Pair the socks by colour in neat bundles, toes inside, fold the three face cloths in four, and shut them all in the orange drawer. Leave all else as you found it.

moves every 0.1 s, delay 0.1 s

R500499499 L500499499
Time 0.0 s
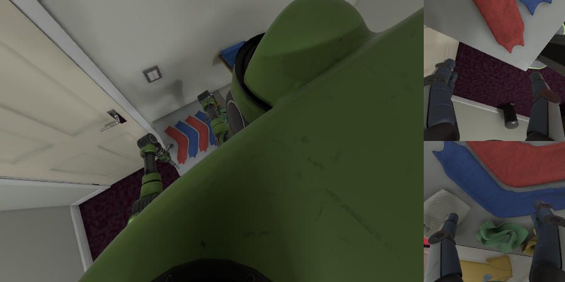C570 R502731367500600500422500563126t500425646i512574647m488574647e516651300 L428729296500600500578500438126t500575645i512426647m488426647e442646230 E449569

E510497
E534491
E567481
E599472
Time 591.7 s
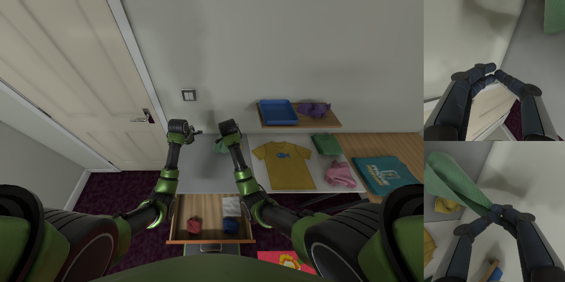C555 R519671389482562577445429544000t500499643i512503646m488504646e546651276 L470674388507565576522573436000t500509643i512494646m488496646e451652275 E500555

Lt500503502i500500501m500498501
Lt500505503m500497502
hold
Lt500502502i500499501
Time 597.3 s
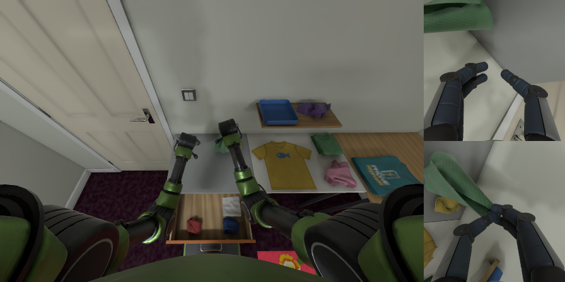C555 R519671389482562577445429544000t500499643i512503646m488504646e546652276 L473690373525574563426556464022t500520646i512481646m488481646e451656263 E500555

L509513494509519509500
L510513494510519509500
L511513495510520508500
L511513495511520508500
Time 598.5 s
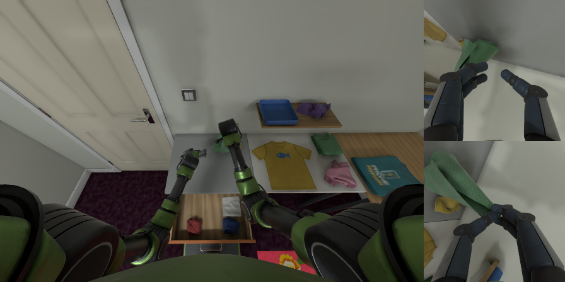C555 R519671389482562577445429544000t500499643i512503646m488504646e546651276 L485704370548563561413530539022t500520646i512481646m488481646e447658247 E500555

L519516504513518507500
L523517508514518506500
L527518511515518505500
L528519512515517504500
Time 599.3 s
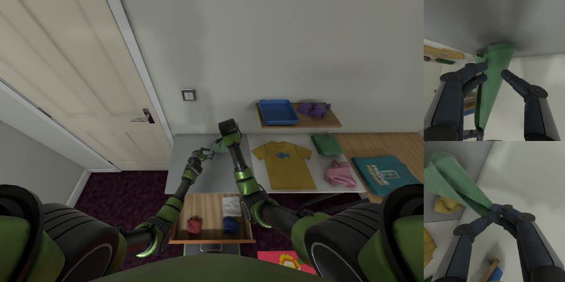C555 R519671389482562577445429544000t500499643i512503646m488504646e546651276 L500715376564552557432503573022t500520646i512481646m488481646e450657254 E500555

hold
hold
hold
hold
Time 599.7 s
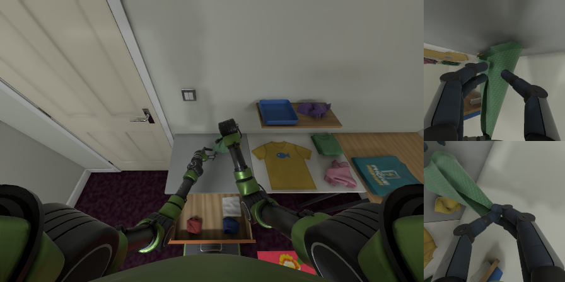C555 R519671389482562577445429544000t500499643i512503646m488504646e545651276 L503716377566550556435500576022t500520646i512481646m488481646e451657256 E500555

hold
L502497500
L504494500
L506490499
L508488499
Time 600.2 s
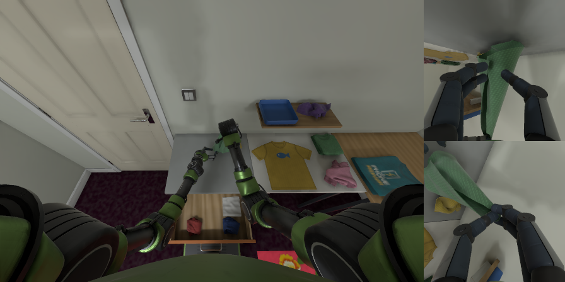C555 R519671389482562577445429544000t500499643i512503646m488504646e546651276 L504715377566550557435500576022t500520646i512481646m488481646e451657256 E500555

L509486499
L510484499
L511484499
L512484500
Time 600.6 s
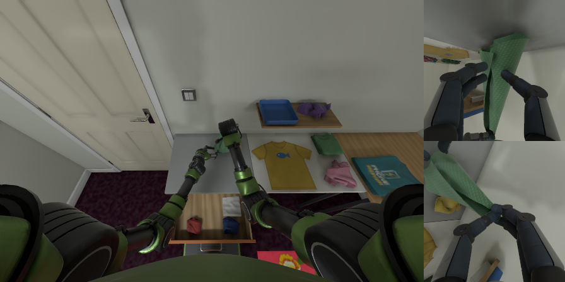C555 R519671389482562577445429544000t500499643i512503646m488504646e545651276 L507710377566550557435500576022t500520646i512481646m488481646e451657256 E500555

L513486501
L514487502
L516490503
L517492504
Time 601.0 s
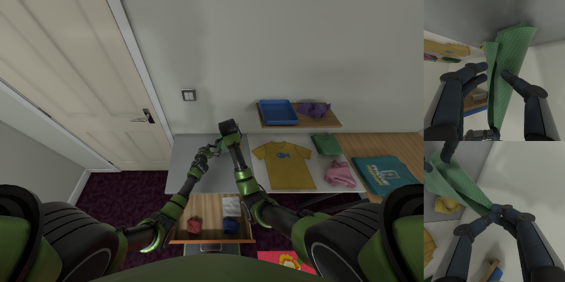C555 R519671389482562577445429544000t500499643i512503646m488504646e545651276 L511707378566550557435500576022t500520646i512481646m488481646e452657256 E500555

L518494504
L518496503
L517497503
L517497502
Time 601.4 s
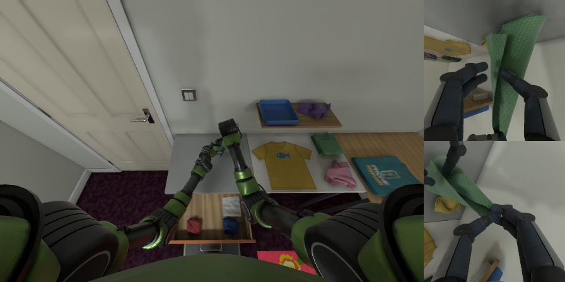C555 R519671389482562577445429544000t500499643i512503646m488504646e545651276 L517705380566550557435500576022t500520646i512481646m488481646e454656260 E500555

L514499501
L511500500
L507499500
hold
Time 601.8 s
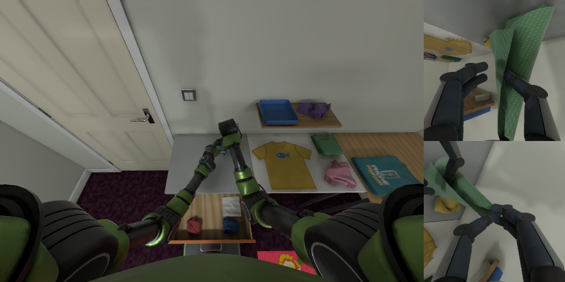C555 R519671389482562577445429544000t500499643i512503646m488504646e545651276 L521705380566550557435500576022t500520646i512481646m488481646e456656261 E500555

hold
hold
hold
hold
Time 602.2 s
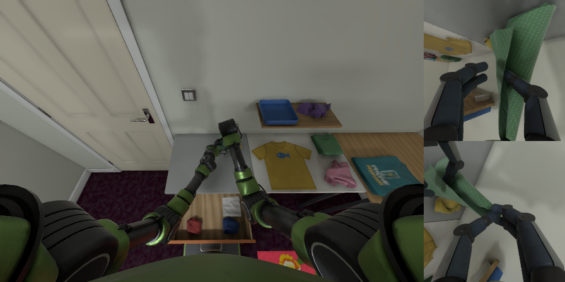C555 R519671389482562577445429544000t500499643i512503646m488504646e545652276 L521705380566550557435500576022t500520646i512481646m488481646e456656262 E500555

hold
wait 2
L500500499
L500502499
L500505499
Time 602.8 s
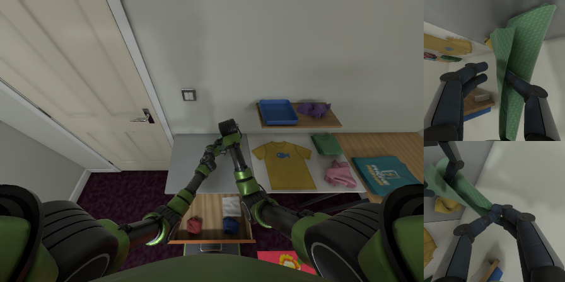C555 R519671389482562577445429544000t500499643i512503646m488504646e545652276 L521705380566550557435500576022t500520646i512481646m488481646e456656262 E500555

L501509499
L501513498
L501515498
L500517498
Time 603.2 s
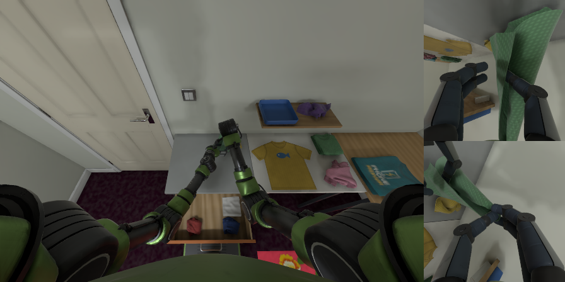C555 R519671389482562577445429544000t500499643i512503646m488504646e545651276 L522708380566550557435500576022t500520646i512481646m488481646e456655262 E500555

L499518499
L499518499
L499517499
L499515498
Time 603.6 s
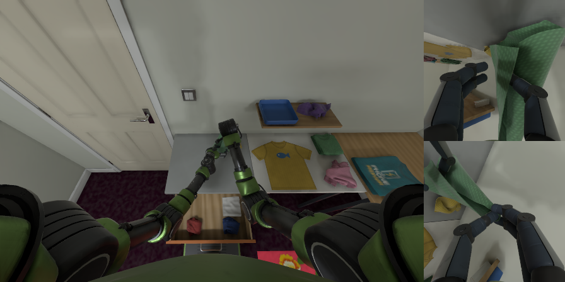C555 R519671389482562577445429544000t500499643i512503646m488504646e545651276 L521714380566550557435500576022t500520646i512481646m488481646e457655264 E500555

L498513498500500501500
L498510498
L499506499
hold
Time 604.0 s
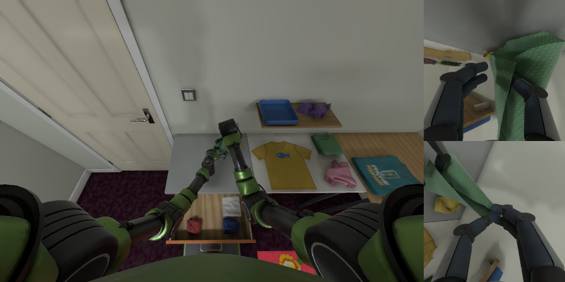C555 R519671389482562577445429544000t500499643i512503646m488504646e545651276 L521719380565550557435500576022t500520646i512481646m488481646e458654266 E500555

hold
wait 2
Lt500495500i500504500m500504500
hold
Lt500495500
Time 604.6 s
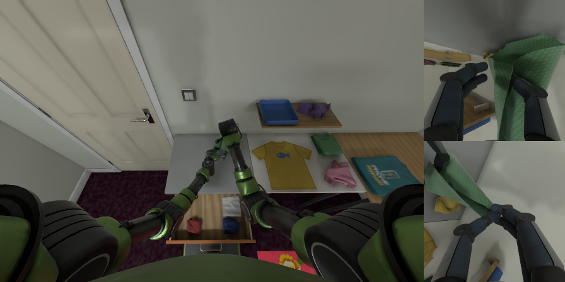C555 R519671389482562577445429544000t500499643i512503646m488504646e545652276 L521719380565551557435500576019t500518646i512482646m488482646e458654266 E500555

Lt500495500i500504500m500504500
Lt500495500i500504500m500504500
Lt500495500i500504500m500504500
Lt500495500i500504500m500504500
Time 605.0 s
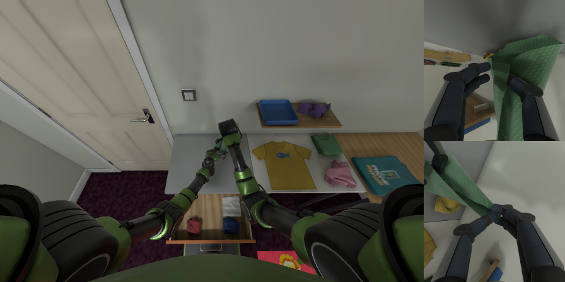C555 R519671389482562577445429544000t500499643i512503646m488504646e545652276 L521719380565551557435500576008t500512646i512487646m488487646e458654266 E500555

Lt500495500i500504500m500504500
Lt500495500i500504500m500504500
Lt500495500i500504500m500504500
Lt500495500i500504500m500504500
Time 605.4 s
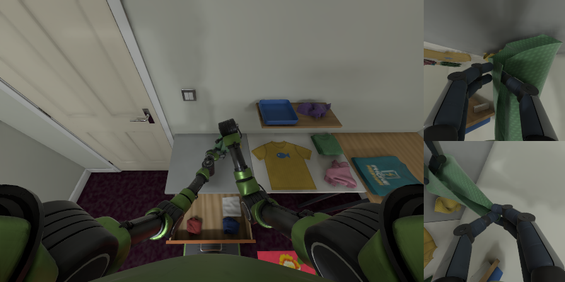C555 R519671389482562577445429544000t500499643i512503646m488504646e545652276 L521719380565551557435500576000t500507646i512490646m488490646e458654266 E500555

Lt500495500i500505500m500504500
Li500505500m500505500
Lt500497499i500506500m500506500
Li500508499m500507499
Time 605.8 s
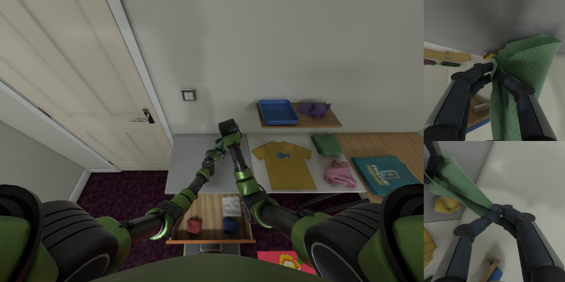C555 R519671389482562577445429544000t500499643i512503646m488504646e545652276 L521719380565551557435500576000t500505647i512492648m488493648e458654266 E500555

Lt500495498i500504498m500503498
Lt500483492i500512494m500511495
Lt500472483i500520488m500520489
Lt500467476i500527484m500526485
Lt500468477
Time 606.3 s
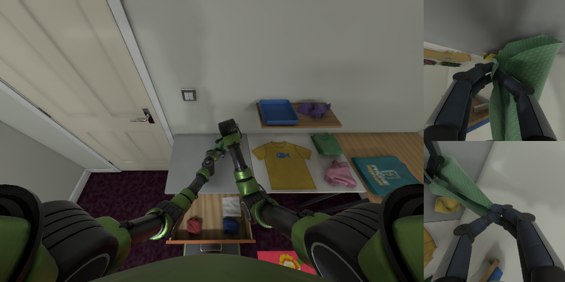C555 R519671389482562577445429544000t500499643i512503646m488504646e545652276 L521719380565551557435500576000t500504647i512494648m488494647e458654266 E500555

hold
Lt500470479i500525486
hold
hold
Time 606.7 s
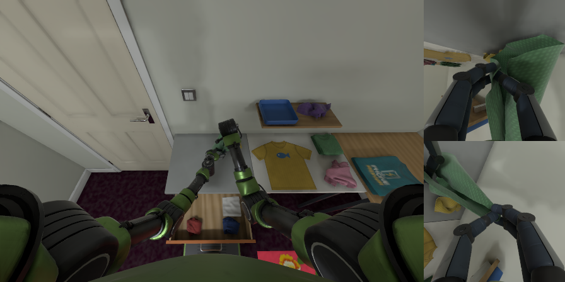C555 R519671389482562577445429544000t500499643i512503646m488504646e545652276 L521719380565551557435500576000t500502645i512495647m488495647e459654266 E500555

hold
hold
hold
hold
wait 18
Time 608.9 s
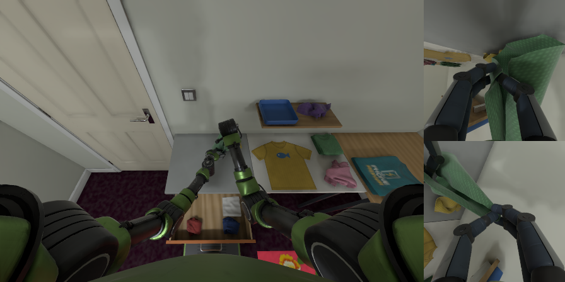C555 R519671389482562577445429544000t500499643i512503646m488504646e545652276 L521719380565551557435500576000t500502645i512496647m488496646e459654266 E500555

hold
hold
hold
hold
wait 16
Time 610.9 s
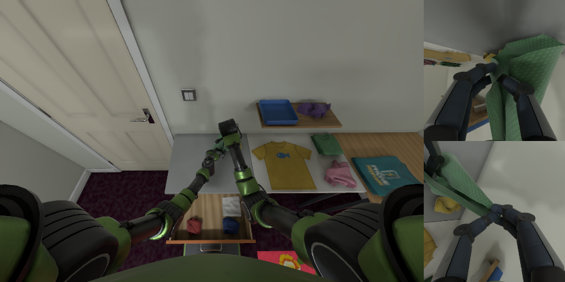C555 R519671389482562577445429544000t500499643i512503646m488504646e545652276 L521719380565551557435500576000t500502645i512496647m488496646e459654266 E500555

hold
hold
hold
hold
hold
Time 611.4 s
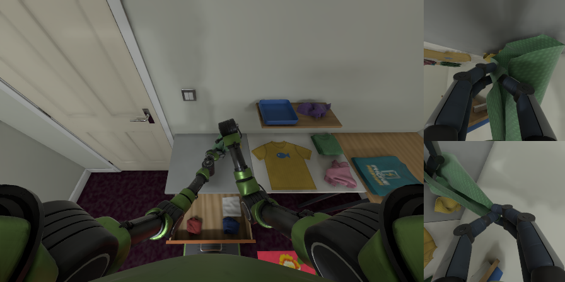C555 R519671389482562577445429544000t500499643i512503646m488504646e545652276 L521719380565551557435500576000t500502645i512496647m488497646e459654266 E500555

L496497495
L492494490499500502500
L485491485497500503500
L481488482496500505500
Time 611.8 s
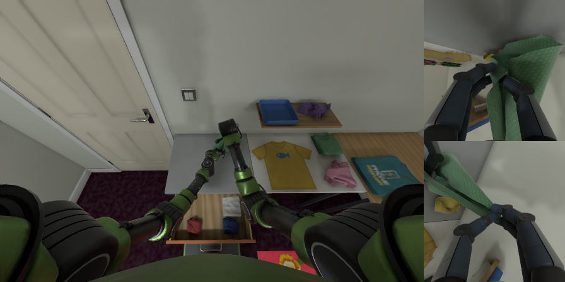C555 R519671389482562577445429544000t500499643i512503646m488504646e545652276 L519718378565552556434500576000t500502645i512496647m488497646e456655263 E500555

L476485481496502507500
L472484483496503510500
L467484486497505511500
L465483490498505513500
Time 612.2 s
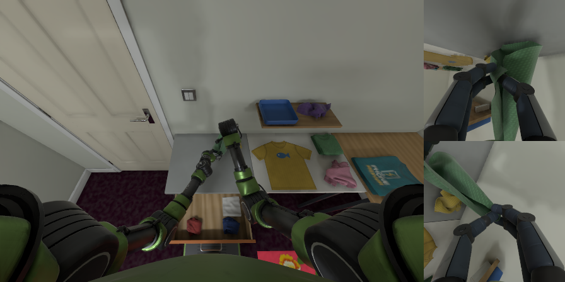C555 R519671389482562577445429544000t500499643i512503646m488504646e545652276 L511714373561559553436498577000t500502645i512495647m488496646e451657255 E500555

L464483493498506513500
L464481497498506514500
L464480500499506515500
L466478504500506516500
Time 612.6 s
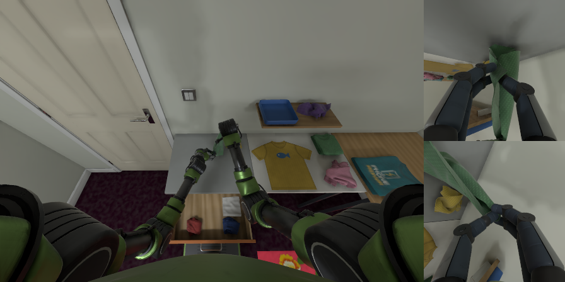C555 R519671389482562577445429544000t500499643i512503646m488504646e546651276 L500709371555569547442491581000t500502645i512495647m488496646e449658250 E500555

L467476506500506517500
L468475509500506517500
L470474511500506517500
L472473512500505517500
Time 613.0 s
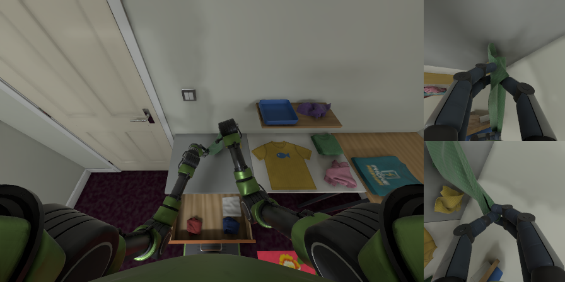C555 R519671389482562577445429544000t500499643i512503646m488504646e546651276 L489702373544578544450481584000t500502645i512495647m488496646e448658251 E500555

L475470513500505516500
L478468514499505514500
L481466515498505513500
L483465517498504512500
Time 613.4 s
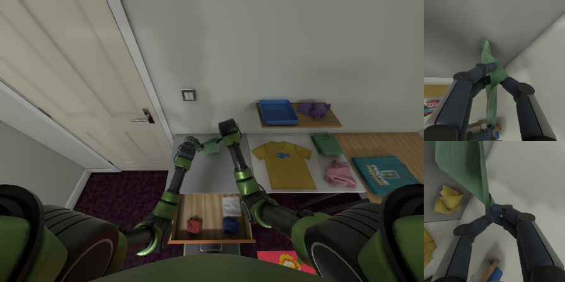C555 R519671389482562577445429544000t500499643i512503646m488504646e546651276 L481694377534584542457474587000t500502645i512495647m488496646e449657255 E500555

L485465517498504512500
L486465517498504511500
L487466516497504511500
L488469514497504510500
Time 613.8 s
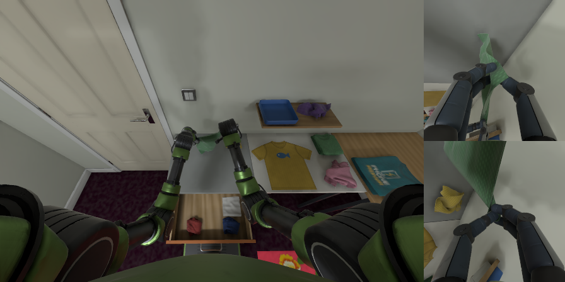C555 R519671389482562577445429544000t500499643i512503646m488504646e546651276 L475681383523590538466471590000t500502645i512495647m488496646e451655265 E500555

L490474512498503508500
L492479509499502506500
L494486506
hold
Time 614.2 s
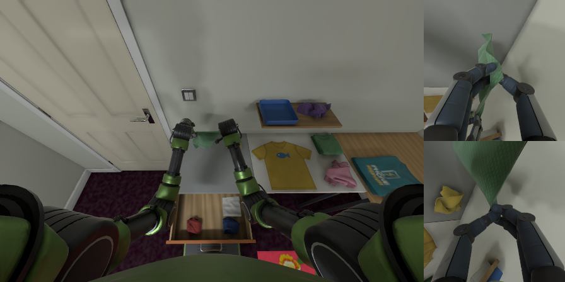C555 R519671389482562577445429544000t500499643i512503646m488504646e545651276 L472674387517592535471471591000t500502645i512495647m488496646e452654270 E500555

Li500525485
hold
hold
hold
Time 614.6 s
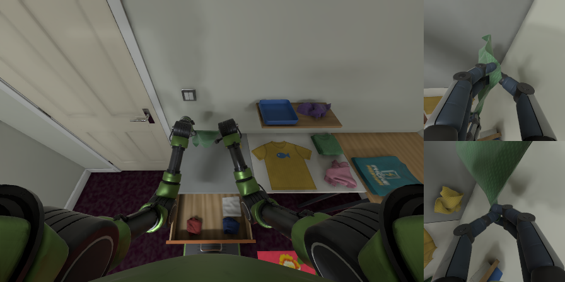C555 R519671389482562577445429544000t500499643i512503646m488504645e545651276 L472672388516593535472471591000t500502645i512495647m488496646e452653272 E500555

hold
hold
hold
hold
